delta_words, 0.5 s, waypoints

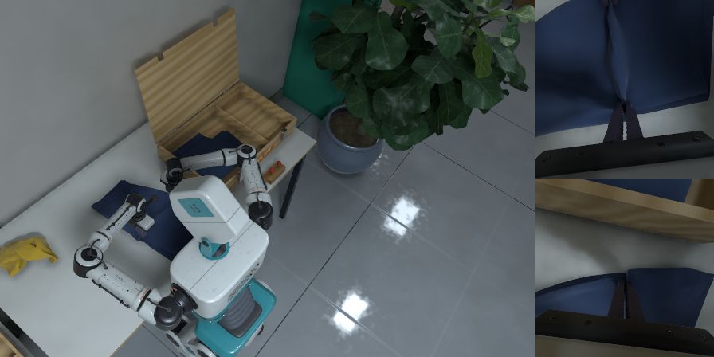R -186 1712 1033, 0 100 0, 83 0 -56, 4. L -309 1712 858, 0 100 1, 83 1 -56, 7. Base. Camera 2528, 11 82 57, 99 -13 0

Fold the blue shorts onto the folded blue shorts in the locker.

R right 1 away 1 tipaway 0 open 2 L near 1 tipnear 1 close 1 B500500500
